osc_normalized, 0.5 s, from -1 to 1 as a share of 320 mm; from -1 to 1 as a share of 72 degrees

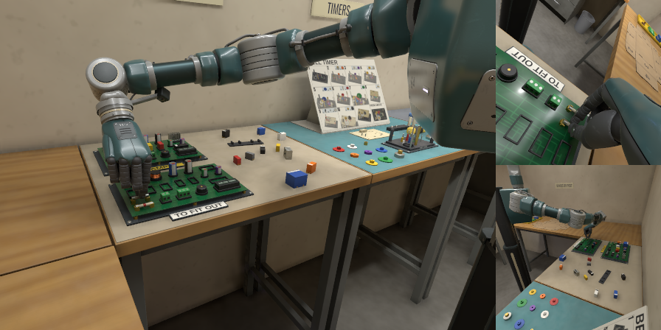R 542 -32 889, 0 0 -100, -77 64 0, 0, tips 15 41 124, 17 52 125, 6 44 74, -10 41 66, -22 39 59. Base. Camera 204 438 1178, 24 -90 -38, -96 -27 5

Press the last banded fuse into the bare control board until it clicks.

[-0.002, -0.008, -0.062, 0.002, -0.001, 0.000, 1.00, 0.000, 0.000, 0.000, 0.000, -0.003, 0.000, 0.000, 0.000, -0.010, 0.000, 0.000, -0.010, 0.000, 0.000, -0.003, 0.000, 0.000, 0.000]
